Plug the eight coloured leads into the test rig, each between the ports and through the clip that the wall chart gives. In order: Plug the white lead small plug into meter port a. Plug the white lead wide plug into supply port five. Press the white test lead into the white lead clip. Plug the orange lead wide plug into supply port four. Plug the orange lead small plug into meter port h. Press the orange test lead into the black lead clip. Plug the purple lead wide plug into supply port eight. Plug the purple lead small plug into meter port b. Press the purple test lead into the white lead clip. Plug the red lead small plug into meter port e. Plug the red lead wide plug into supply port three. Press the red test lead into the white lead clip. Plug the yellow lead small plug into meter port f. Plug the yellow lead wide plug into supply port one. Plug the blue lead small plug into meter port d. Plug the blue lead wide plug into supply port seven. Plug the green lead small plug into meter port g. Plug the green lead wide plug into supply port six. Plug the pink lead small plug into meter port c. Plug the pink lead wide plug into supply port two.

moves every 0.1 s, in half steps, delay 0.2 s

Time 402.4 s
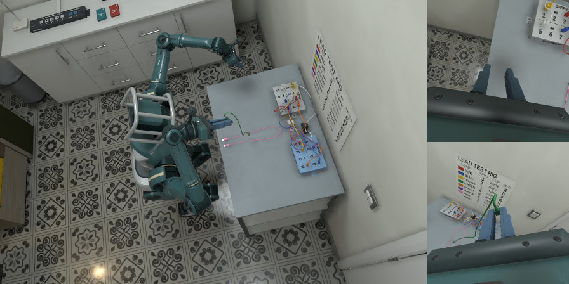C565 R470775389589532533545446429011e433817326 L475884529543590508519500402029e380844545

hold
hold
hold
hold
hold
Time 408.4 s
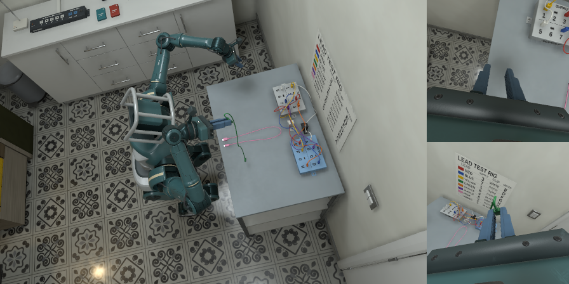C565 R470775389589532533545446429011e433817326 L476884529543590508519500402029e380844545

hold
hold
hold
hold
hold
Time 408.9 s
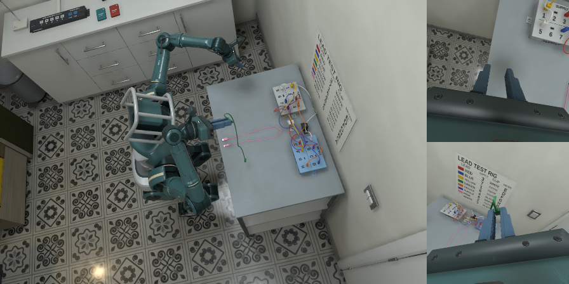C565 R470775389589532533545446429011e433817326 L475884529543590508519500402029e380844545

hold
hold
hold
hold
hold
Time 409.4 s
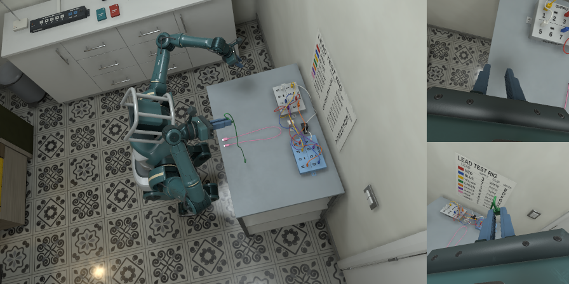C565 R470775389589532533545446429011e433817326 L476884529543590508519500402029e380844545

hold
hold
hold
hold
hold
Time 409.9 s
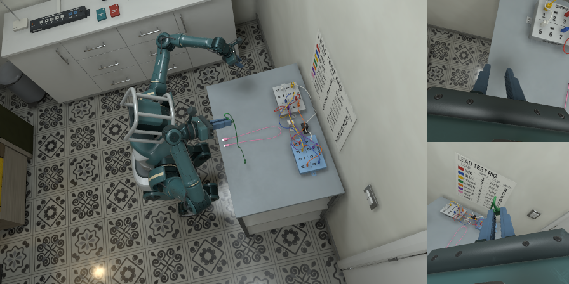C565 R470775389589532533545446429011e433817326 L475884529543590508519500402029e380844545

hold
hold
hold
hold
hold
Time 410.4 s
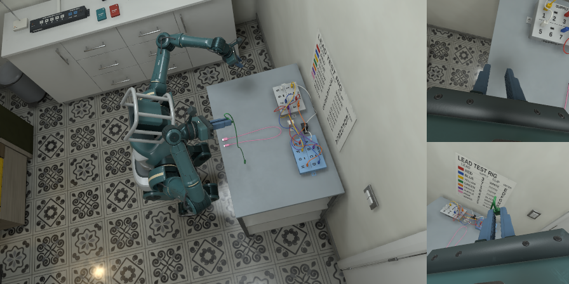C565 R470775389589532533545446429011e433817326 L476884529543590508519500402029e380844545

hold
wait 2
R500506500
R502514500502502502500
R510526502503504507500
R518534502506504509500
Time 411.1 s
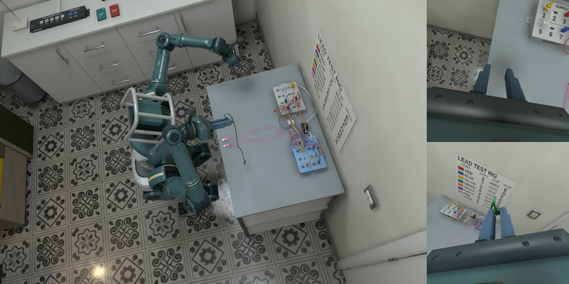C565 R470775389589532533545446429011e433817326 L475884529543590508519500402029e380844545

R536538503508506510500
R554536505508506512500
R577532511508508512500
R593530512510508512500
R607532513510508510500
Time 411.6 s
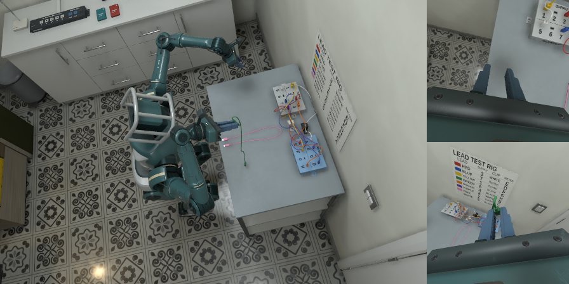C565 R478783389588537531546454424011e437821325 L475884529543590508519500402029e380844545

R611538514510508510500
R609554514508508510500
R603568514508508510500
R589586512510508510500e526538501
R573602512510510510500
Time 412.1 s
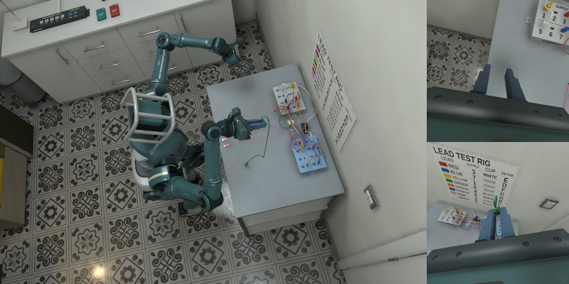C565 R504793393586544527544465418011e445827330 L475884529543590508519500402029e380844545

R553616512508510512500
R538624516508510512500
R519628516508510512500
R506630520510508510500
R496632520508510512500
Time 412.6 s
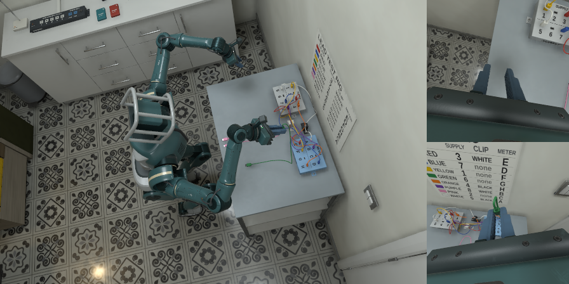C565 R522821397583550524540476411011e451839329 L476884529543590508519500402029e380844545

R490634520508510512500
R488634518508510512500
R491634513508510512500e504550489
R501632506508510512500e504548493
R512630502508510510500e503550495
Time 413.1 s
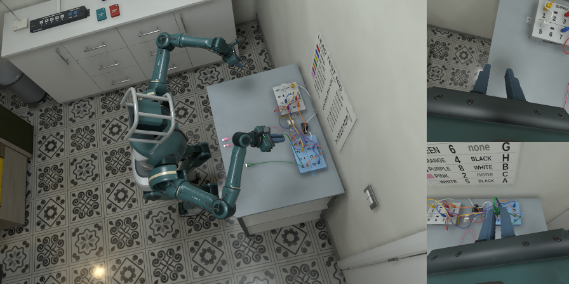C565 R522855402580556520533486407011e454854325 L475884529543590508519500402029e380844545

R531622496508510510500
R551610490508512510500
R575592484506510509500
R589574483505508507500
R589558485503506505500
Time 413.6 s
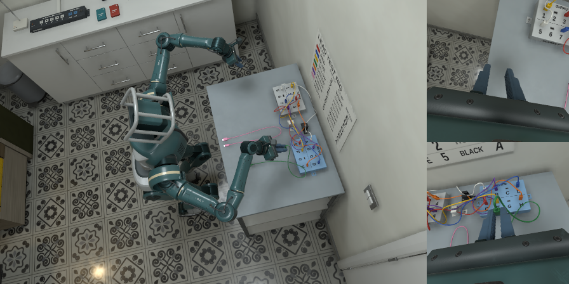C565 R528887401577562517525496403011e455867324 L475884529543590508519500402029e380844545

R578548489502504500500
R556542493502502500500
R537536497
R520526500
R510516500
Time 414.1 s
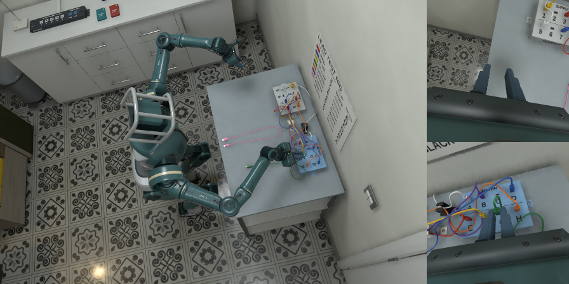C565 R548904398575565515520500402011e459874332 L476884529543590508519500402029e380844545

R502508500
hold
hold
hold
hold
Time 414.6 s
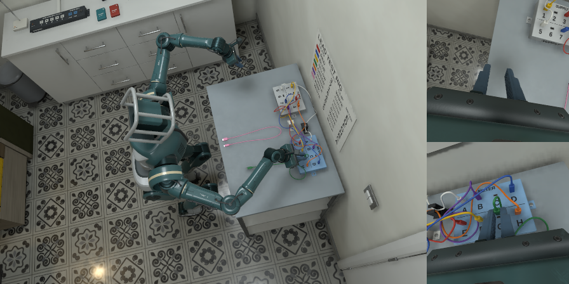C565 R550908398575565515520500402011e459876333 L476884529543590508519500402029e380844545

hold
hold
hold
hold
hold
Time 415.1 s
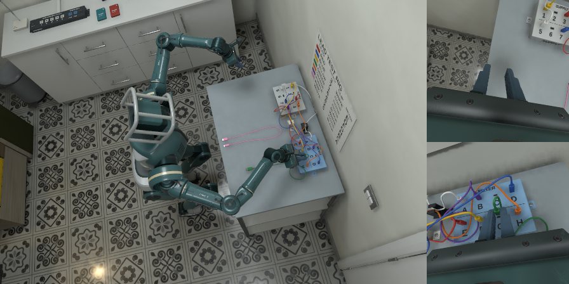C565 R550908398575565515520500402011e459876333 L475884529543590508519500402029e380844545

hold
hold
R499506504499500504500
R499510506498500508500
R499510504
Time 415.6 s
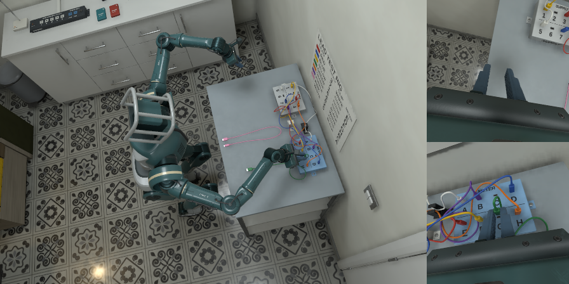C565 R550908398575565515520500402011e459876333 L475884529543590508519500402029e380844545

R500510500
R500512500
R500510500
R502510500
R502512500
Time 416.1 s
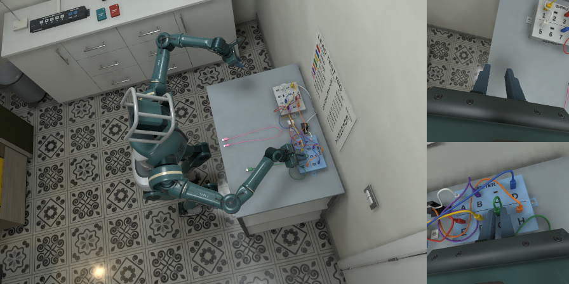C565 R550910399572567515520500402011e460877335 L475884529543590508519500402029e380844545

R500518500
R500524500
R500528500
R500532500
R502532500
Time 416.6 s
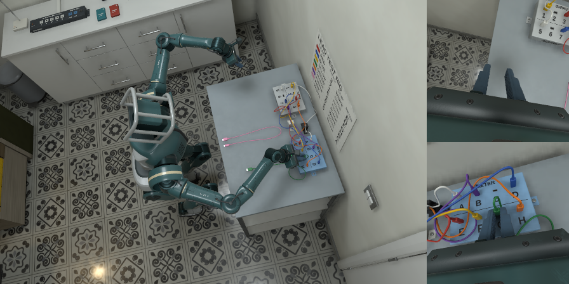C565 R550912399573566515520500402011e459878335 L475883529543590508519500402029e381844545

R502528500e503500507
R500518500
R500512500499500506500
R500504500
R500496500
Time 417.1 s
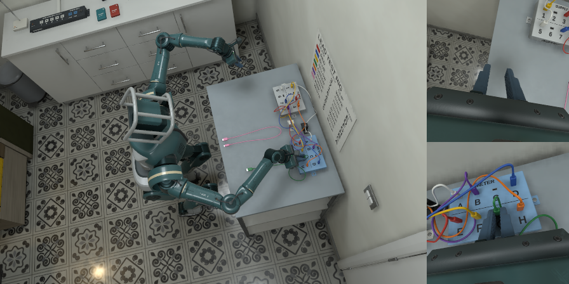C565 R550913399574566515520500402011e459878335 L475883529543590508519500402029e380844545

R500494500
hold
hold
R500494500500500498510
R500496500500500498509
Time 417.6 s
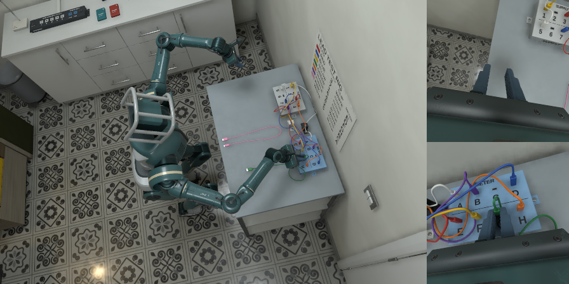C565 R550913399572568514520500402011e460877335 L476884529543590508519500402029e380844545

hold
hold
hold
hold
R496498499
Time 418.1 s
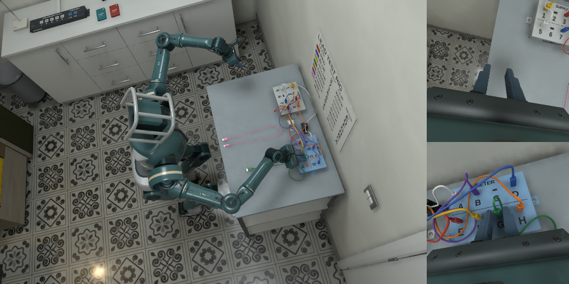C565 R550913399572567514520500402020e460877335 L476884529543590508519500402029e380844545

R490492498
R480478496
R473462495
R461448492
R451438490
R445436489
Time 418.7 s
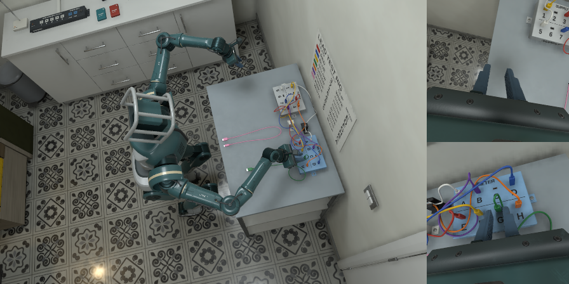C565 R547908398573567515520500402020e459876332 L476884529543590508519500402029e380844545

R445440489
R451456490
R461476492
R476490495
R491498496
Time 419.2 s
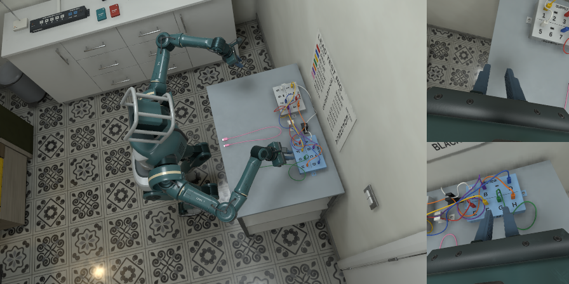C565 R533894396573567515520500402020e455870324 L475884529543590508519500402029e380844545

hold
hold
hold
B500498500
B500494500
R500500500 B500487500
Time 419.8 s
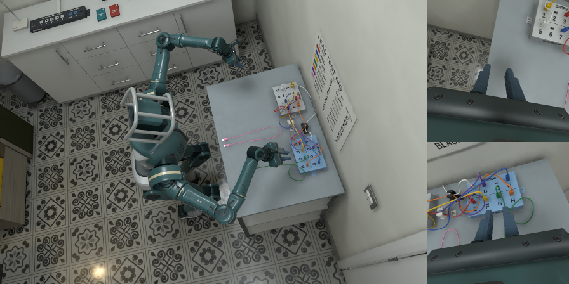C565 R530892395572567515520500402020e454869322 L475884529543590508519500402029e380844545

B500481500
B500475500
B500470500
B500466500
B500464500
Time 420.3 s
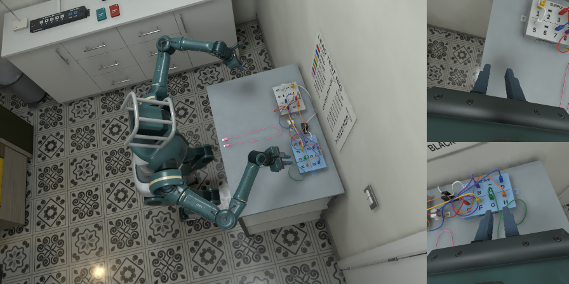C565 R532892388572567514520500402020e456869315 L477884522543590508519500402029e382844538

B500464500
B500465500
B500467500
B500471500
B500476500
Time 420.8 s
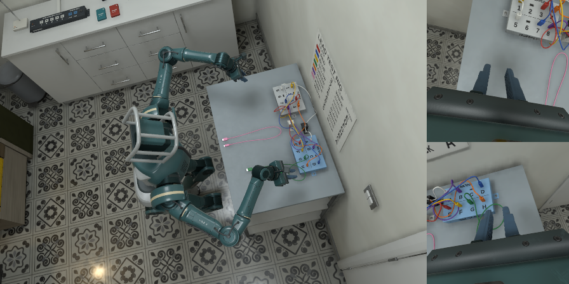C565 R535892370572567515520500402020e459869297 L481884504543590508519500402029e385844520

B500481500
B500487500
B500494500
hold
hold
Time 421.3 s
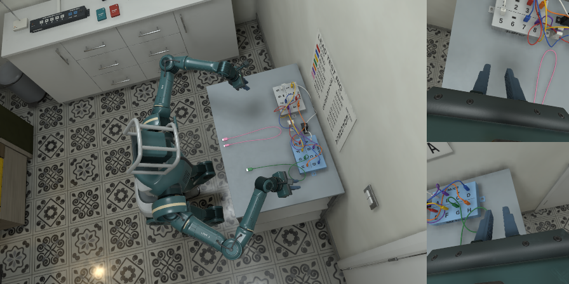C565 R538892358572567515520500402020e461869285 L483884492543590509519500402029e388844508

R494498489500500502505 L499504485499500504500
R489496473499500506500 L498506467500502510500
R481490453498500512500 L498512440501504516500
R472486437497500516500 L498516420500504522500
R461482417496500522500 L496522395498504530500
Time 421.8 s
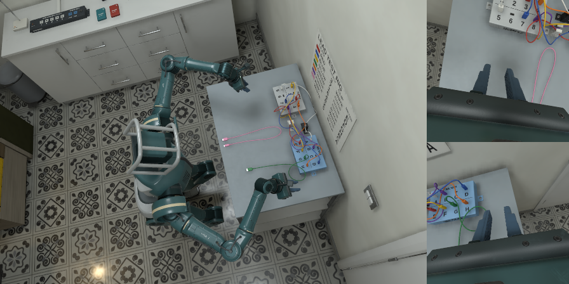C565 R537892356571569514520500402025e460869283 L483884489540591508519500402029e390842507

R454482401495500526500 L495524381497506534500e585460443
R452480395495500527500 L495524373498506538500
R452480395495500527500 L493524372498506538500
R457480408495500524500 L493524370497506538500
R466484424494500519500 L495524371495506538500
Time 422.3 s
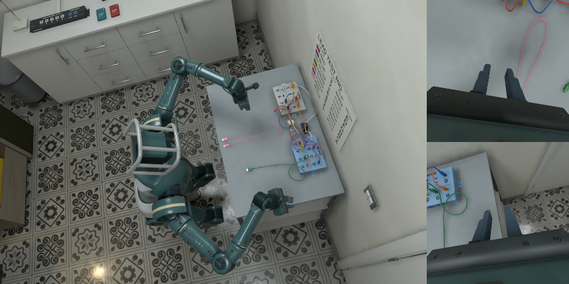C565 R527888334557581512520500402025e451866271 L482889463515599506514504401029e408834496

R476488446495500515500 L495522371495506538500
R485492464498502510500 L495522373495506538500e579514401
R491498482499502506500 L493522372495506536500e574522394
L492522374495506536500e567534391
L495526383493506533500e558546393
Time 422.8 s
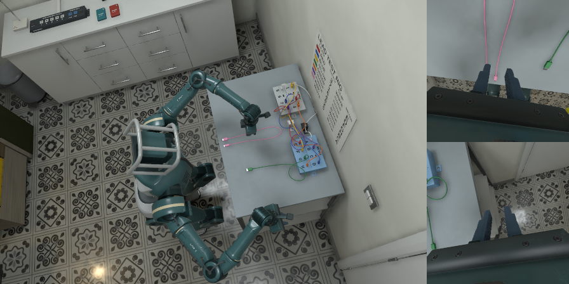C565 R518884316544590509520500402025e443864264 L481895429481598503508504400029e432834473

L496532395494504531500
L497544414495504526500
L496552430496504520500
L497554453498502512500
L498550469498500508500
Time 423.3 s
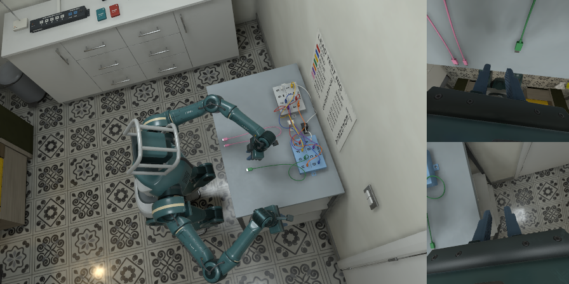C565 R518884315542590508519500402025e443864264 L480903400454589500502502400029e446846445

L500540482
L500526488499500504500
L502512492
hold
L500500500
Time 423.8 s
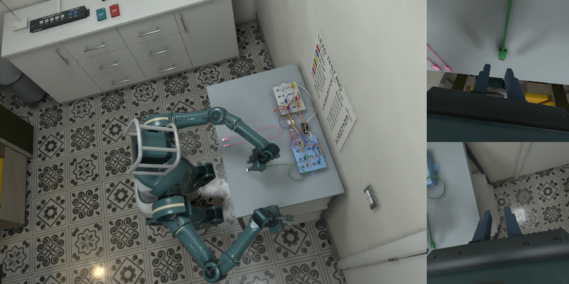C565 R518884316542590508519500402025e443864264 L479914392447585500501500400029e449856436

hold
L500500500
L502510500500492498500
L504522501500484498500
L504536501498480500500
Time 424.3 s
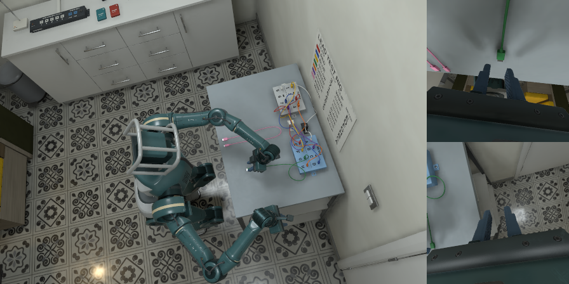C565 R518884316542590508519500402025e443864264 L479915392447585500501500400029e449857436

L504540499498480500500
L502532498500486500500
L500520500
L500510500
hold
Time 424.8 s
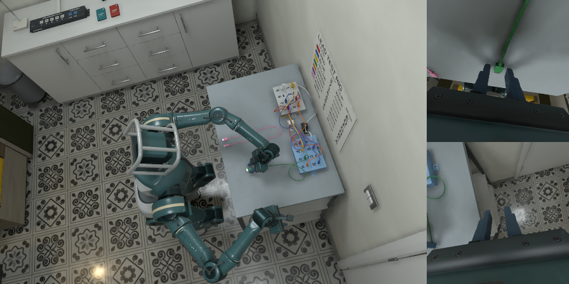C565 R518884316542590508519500402025e443864264 L480922392448585491516500401029e449860439

L500504500500502500471
hold
hold
L501504494498500500500
hold
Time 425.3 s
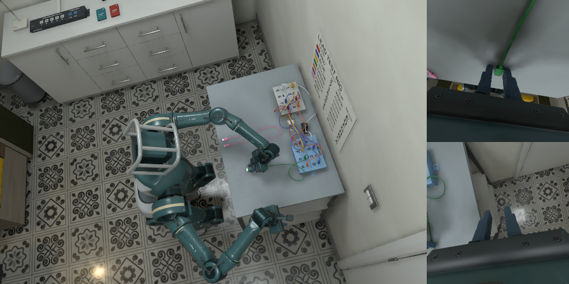C565 R518884316543590508519500402025e443864264 L480923392448585492516501401016e449861439

hold
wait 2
L500496498498500498500
L500486500499500496500
L499466504502500490500
R500498500 L498446510503500484500
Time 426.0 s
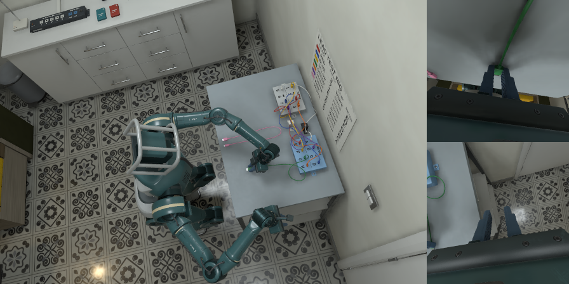C565 R518884316542590508519500402025e443864264 L480923392448585492516500401015e449861439

L495422517504500478500
L493406527505500473500e469408553
L490398541506498469500e458398559
L490394551507498467500
L489398565507500465500
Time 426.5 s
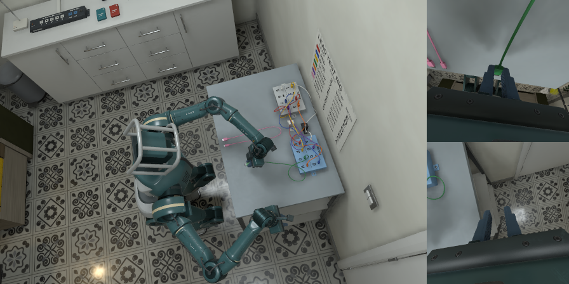C565 R518884316542590508519500402025e443864264 L479908395463593494516500401015e445846448

L489404575507500465500
L493416588507500465500
L497430599507498465500
L501450610507498465500
L503466617507498465500
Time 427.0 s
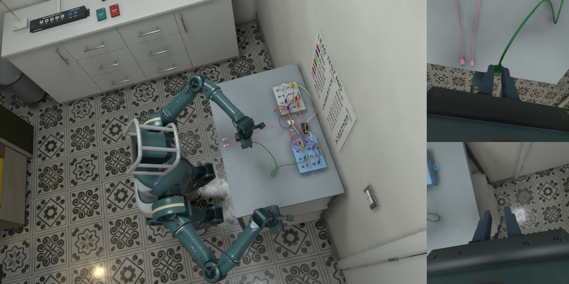C565 R518884315542590508519500402025e443864264 L477882413494600500517501401015e428824467

L508484622507500465500e419506582
L512498623507500465500
L518514624507498465500
L525524621507498463500
L536534617507498463500
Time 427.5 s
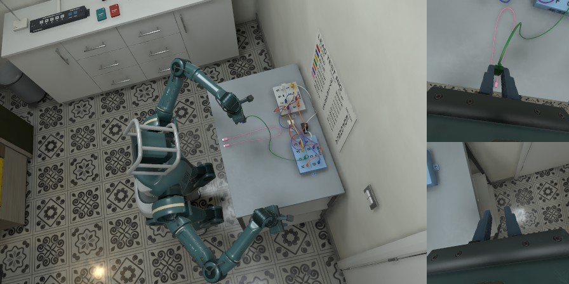C565 R518884315542590508519500402025e443864264 L478875443526596505518501402015e407824489

L543540613507500463500e449556551
L555544605507498465500
L566544597507498465500
L581546585507498463500e500560522
L591544575507500463500e516556513
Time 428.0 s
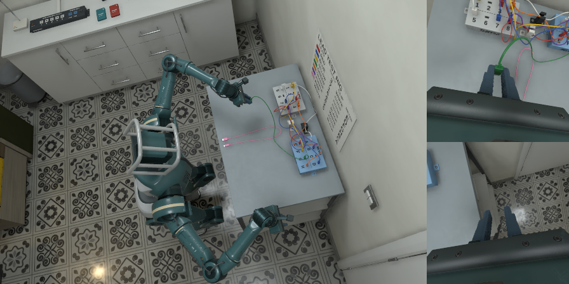C565 R518884316543590508519500402025e443864264 L487884472555583511519500402015e393838505

L602540559505500464500e539540500
L611534545505500466500e558526487
L608532530503500472500
L598532518502500480500
L580534510500498488500
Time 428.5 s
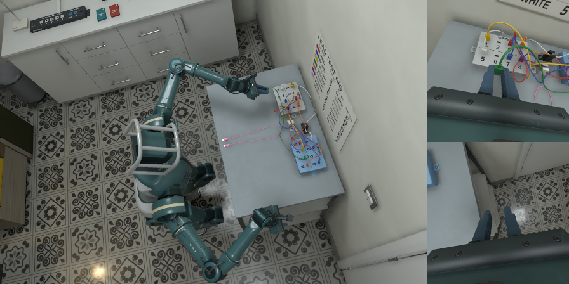C565 R518884316543590508519500402025e443864264 L511894491577561515519500402015e399849507

L558538503502498492500
L536538501
L520534500
L510526500498500500500e514506493
L506518499e509500494
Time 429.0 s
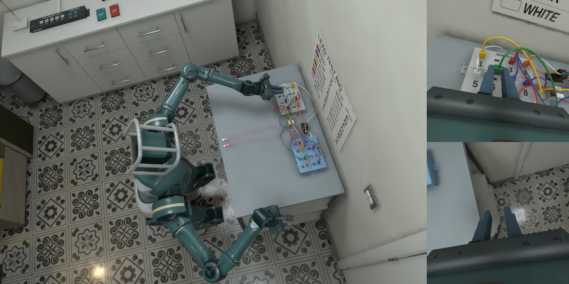C565 R518884315542590508519500402025e443864264 L529904494583553517520500402015e413856501

Le505500497
hold
hold
hold
hold
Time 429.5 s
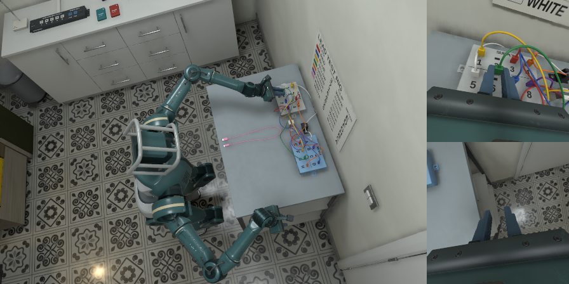C565 R518884315542590508519500402025e443864264 L530908494583553516520500402015e415857500

hold
L498510500
L494520501
L496522501
L500514500
L502512498
L502514498
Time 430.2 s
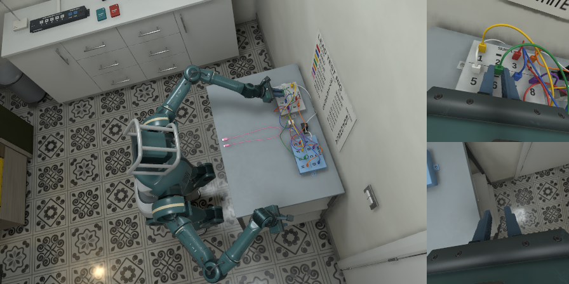C565 R518884316542590508519500402025e443864264 L530911494583553516520500402015e414859501

L502518500
L500520500
L500528500
L500536502
L500534502
